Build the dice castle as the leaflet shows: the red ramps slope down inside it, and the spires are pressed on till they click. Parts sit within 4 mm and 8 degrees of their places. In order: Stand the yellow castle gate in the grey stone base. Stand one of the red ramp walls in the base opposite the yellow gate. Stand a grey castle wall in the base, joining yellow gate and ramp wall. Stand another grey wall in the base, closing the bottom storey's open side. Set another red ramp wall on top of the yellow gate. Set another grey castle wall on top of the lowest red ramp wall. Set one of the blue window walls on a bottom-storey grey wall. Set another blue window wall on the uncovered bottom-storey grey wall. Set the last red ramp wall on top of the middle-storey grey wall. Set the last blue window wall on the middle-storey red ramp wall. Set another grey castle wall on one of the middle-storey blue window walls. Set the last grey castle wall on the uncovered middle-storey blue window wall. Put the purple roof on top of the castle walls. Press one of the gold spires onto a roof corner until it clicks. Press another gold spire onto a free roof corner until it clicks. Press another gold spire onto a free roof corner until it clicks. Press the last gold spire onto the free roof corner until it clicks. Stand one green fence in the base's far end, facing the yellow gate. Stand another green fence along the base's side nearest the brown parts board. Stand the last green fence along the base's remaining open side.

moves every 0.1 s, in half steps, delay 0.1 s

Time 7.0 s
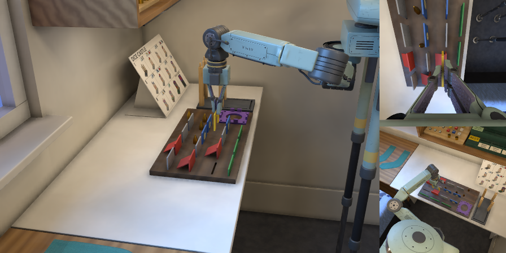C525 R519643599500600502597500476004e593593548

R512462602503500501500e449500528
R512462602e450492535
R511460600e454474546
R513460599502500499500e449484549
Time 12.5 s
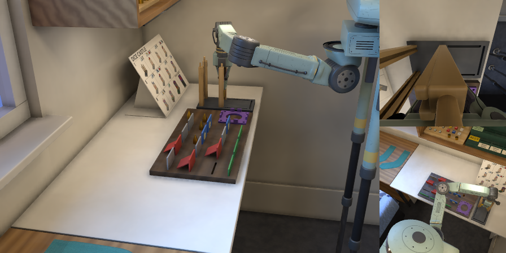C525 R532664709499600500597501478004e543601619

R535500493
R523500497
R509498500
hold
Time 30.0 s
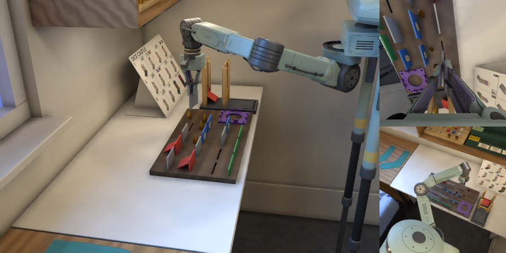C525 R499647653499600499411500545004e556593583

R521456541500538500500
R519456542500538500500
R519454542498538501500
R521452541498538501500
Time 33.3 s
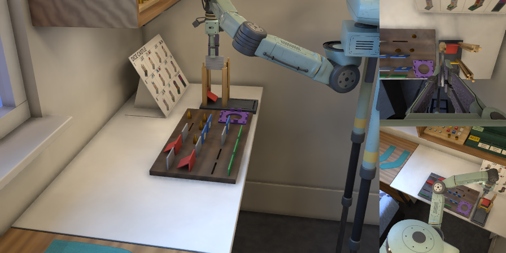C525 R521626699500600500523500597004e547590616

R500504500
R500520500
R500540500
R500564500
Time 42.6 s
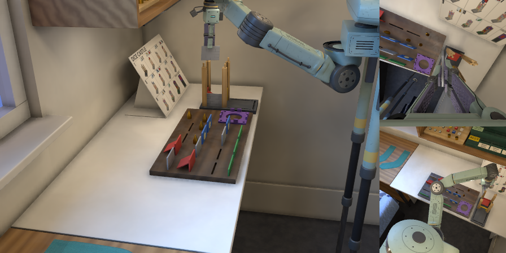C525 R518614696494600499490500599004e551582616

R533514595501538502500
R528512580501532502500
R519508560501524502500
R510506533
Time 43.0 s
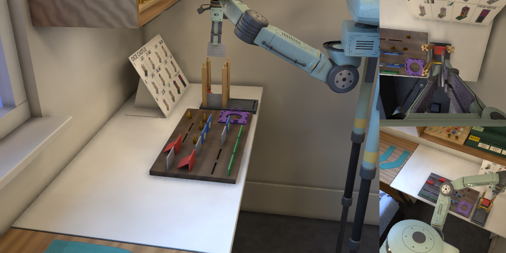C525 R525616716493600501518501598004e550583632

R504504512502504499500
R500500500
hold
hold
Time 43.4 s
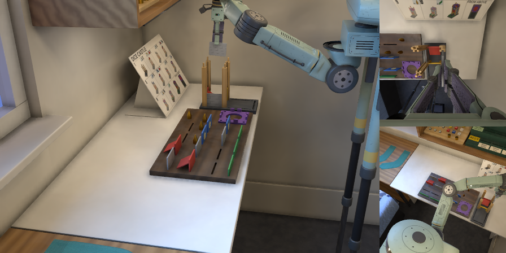C525 R526617720493600502523500597004e550584635

hold
R500520500
R502538499498498501500
R504538498
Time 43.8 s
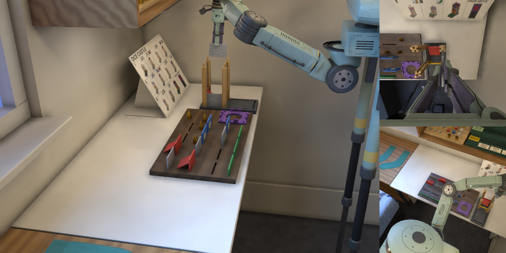C525 R526620720493600502523500597004e550585635

R504526500
R500518500498500492500
R494514501497500486500
R495508503498500488500
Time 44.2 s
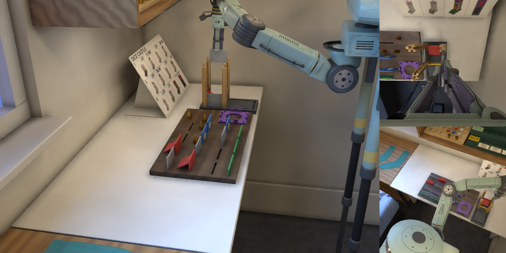C525 R526625720496600500522500597004e549587634

hold
hold
hold
R500518500
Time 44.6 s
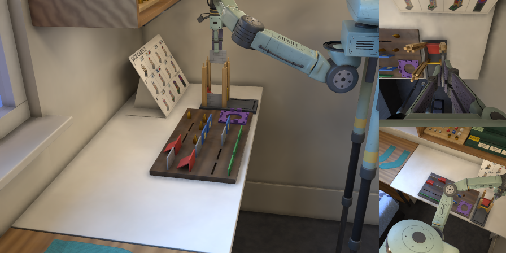C525 R526626720500600500522500597004e548589636

R500542500e487526493
R500566500
R499582498
R500590500
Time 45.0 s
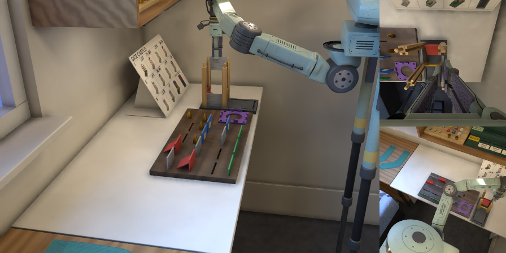C525 R526636720500600499522501597004e546593635

R500592500
R500588500
R499586498
R500568500
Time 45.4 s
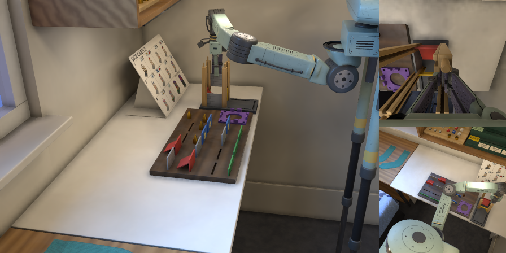C525 R526655720500600500522500597004e543602632

R500550500
R500526500
hold
R500500500
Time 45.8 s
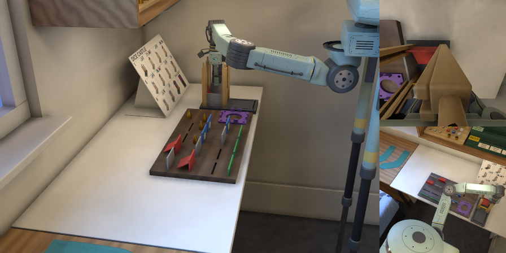C525 R526664720500600500522500597004e541607631

hold
R500500500500500500510
R500500500500500500508
hold
hold
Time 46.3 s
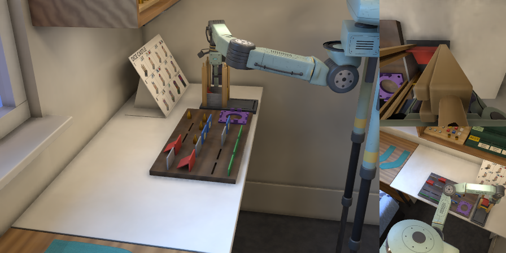C525 R526664720500600500522500597014e541607631

R500494500
R500474500
R500450500
R500420500
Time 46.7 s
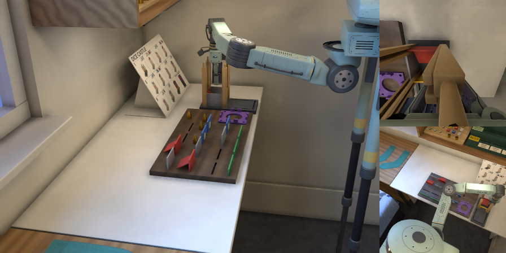C525 R526661720500600500522500597014e542606631

R500402500
R500390500
R500394500
R498406492500502500500
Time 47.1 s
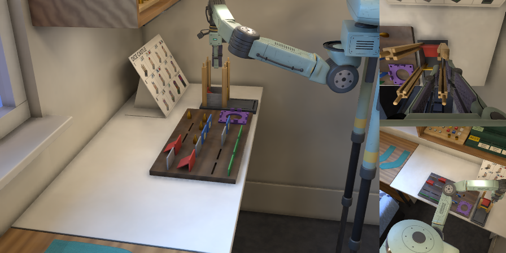C525 R526640720500600500523500597014e544597633

R494424480500508500500
R483454450500518500500
R472478420498526501500
R467498400500530500500e493514416
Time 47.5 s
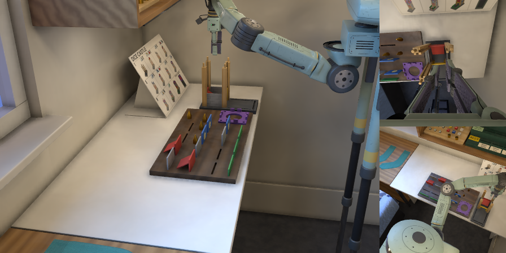C525 R523626712500600500531500595014e547590631

R467510398499534498500
R466518398499534498500
R465522397500536500500
R466528398500536500500
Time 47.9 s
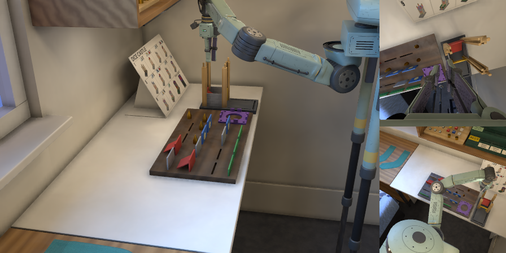C525 R516628691500600500554500584014e546593612

R468534402498536501500e513518421
R466538403498538501500e521508424
R468542402499538498500e522516425
R468542402499538498500
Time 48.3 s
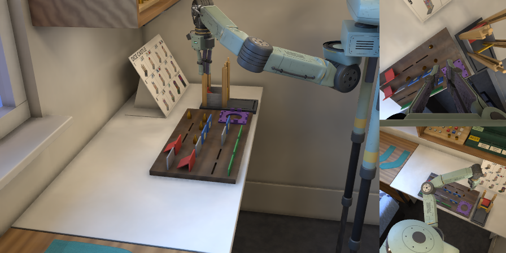C525 R508636669499600500575500566014e549597594

R468542406500536500500e524518438
R467542405498538501500e530508440
R467542405498538501500e528514445
R468542406500538500500
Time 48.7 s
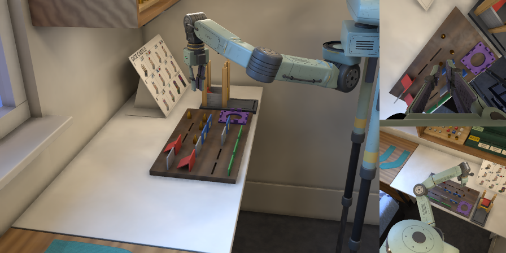C525 R501645649500600500590500544014e554601580

R467544405500538500500
R466542403500538500500
R468540406500536500500
R468542406498536501500
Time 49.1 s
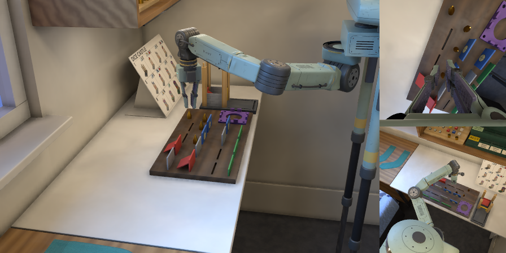C525 R494654629500600501598500517014e559608570

R468544402498538501500
R469544406500538500500
R469542408500538500500
R471536423498532501500
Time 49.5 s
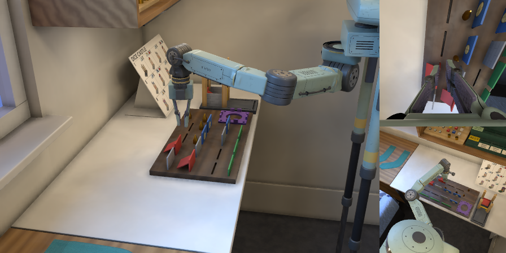C525 R487663608501600501599499490014e563614563

R481524445498522501500
R492514471498512501500
R498504492
hold
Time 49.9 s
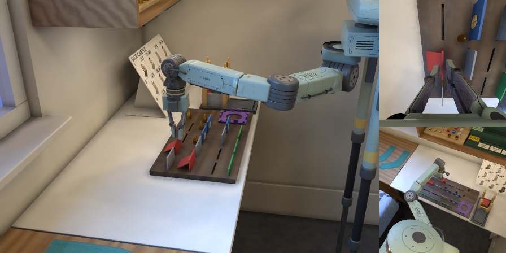C525 R484668598500600500597500476014e565617561

hold
hold
R500510500
R498518501
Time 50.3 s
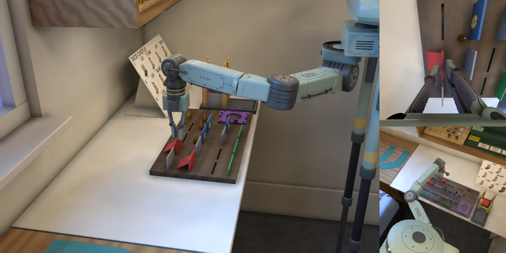C525 R483668599500600500597500476014e565617561

R498524501
R498522501
R500514500
hold
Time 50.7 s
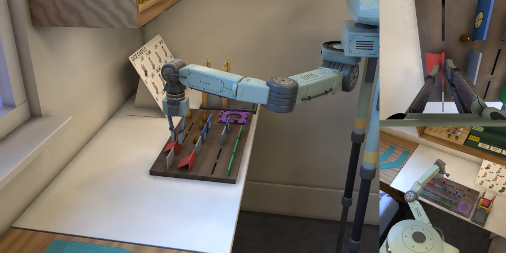C525 R483672599500600500597500476014e565619561

hold
R500500500500500500486
hold
hold
hold
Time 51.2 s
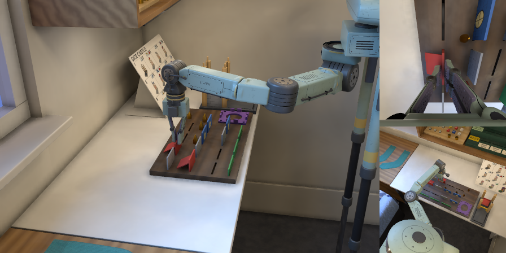C525 R483673599500600500597500476005e565620561

R500500500
hold
hold
hold
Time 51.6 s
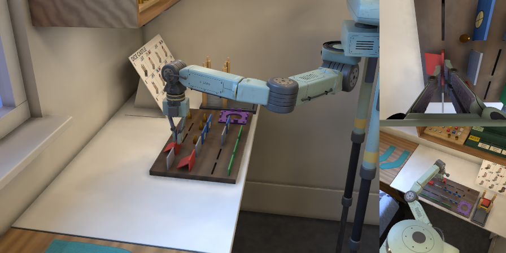C525 R483673599500600500597500476004e565620561

R500496500
R500474500
R501448502503500501500
R505424509
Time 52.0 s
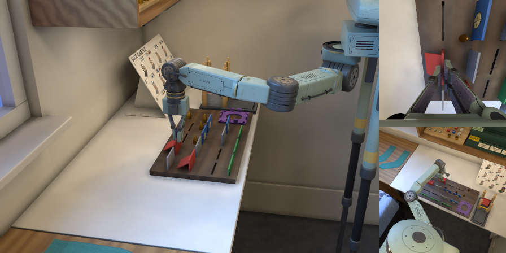C525 R483669599500600500597500476004e565619561

R511416521502500499500
R522422547
R533434573502500499500e499444516
R540446587e499450516
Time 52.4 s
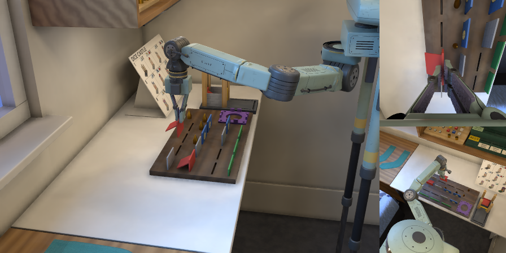C525 R487653606500600501597500476004e565610562

R545450592e496462518
R544456590e491468522
R541454589504500498500
R543452593
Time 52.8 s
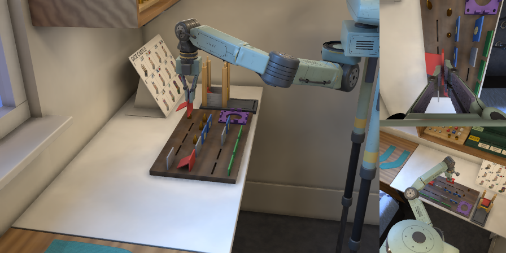C525 R496642625500600502597500476004e564601566

R542450591
R541450589502500499500
R541450589
R543450588504500498500
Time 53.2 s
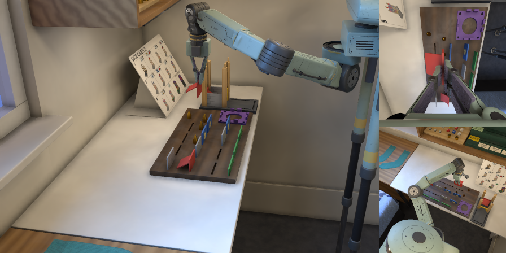C525 R506631644500600503597500476004e561594574

R543450588e476482550
R542452591
R542456591502498499500
R545462596
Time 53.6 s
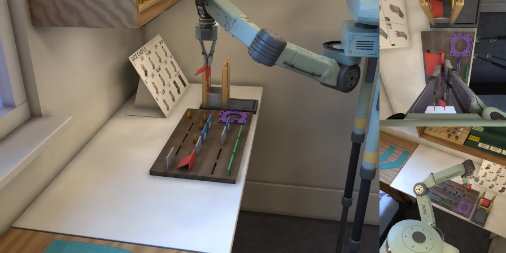C525 R515621664501600504597500476004e557589584

R545472596
R547482600
R547492600503500501500
R545502601504500500500
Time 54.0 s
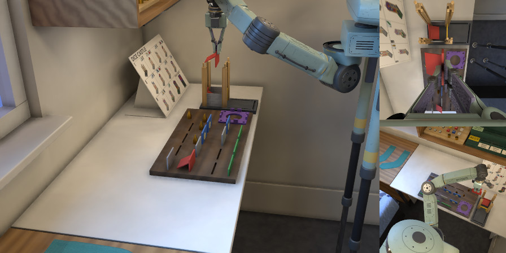C525 R525615684501600504597500477004e554583599

R544508599e480506571
R537510580
R528508558502500499500
R514504531
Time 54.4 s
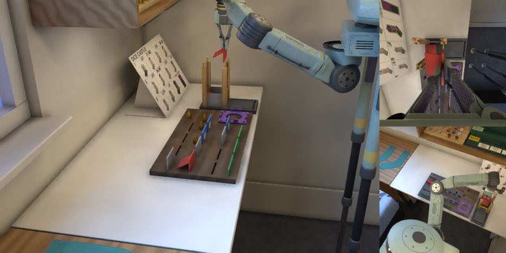C525 R534617703501600506597500477004e551583614

hold
hold
hold
hold
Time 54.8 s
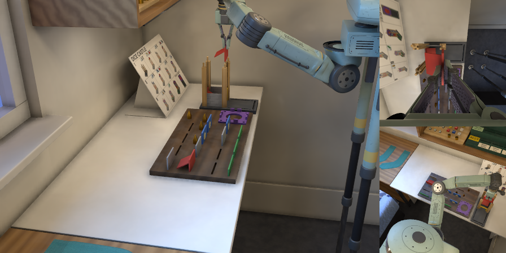C525 R535617706502600507597500477004e550583617

hold
R500520500
R500538500
R499538498
R500528496
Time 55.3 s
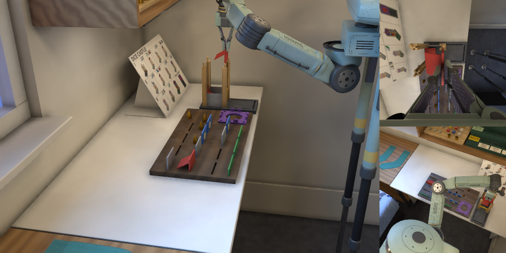C525 R535621706502600506597500477004e550584616

R502518499494498501500
R501512506487498505500
R501506506488500504500
hold
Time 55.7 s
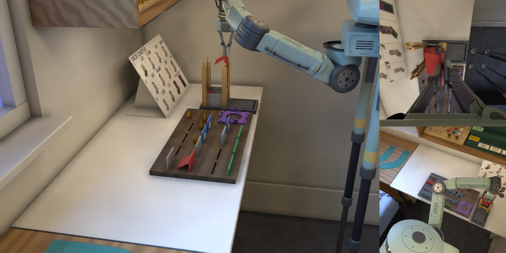C525 R535626706500600502597500478004e549585618

hold
hold
R500518500
R500540500
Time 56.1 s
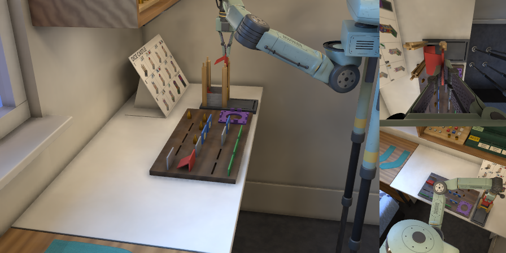C525 R535626706500600500597500478004e549584619

R500562500
R500576500
R500584500
R500582500
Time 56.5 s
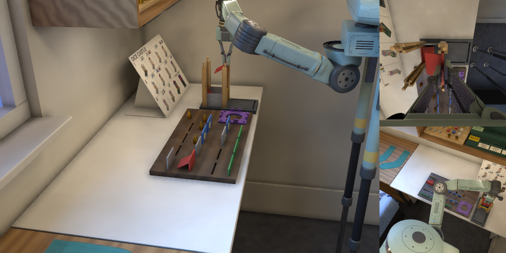C525 R535638706500600500597500478004e547589618

R500568500
R500548500
R500524500
hold
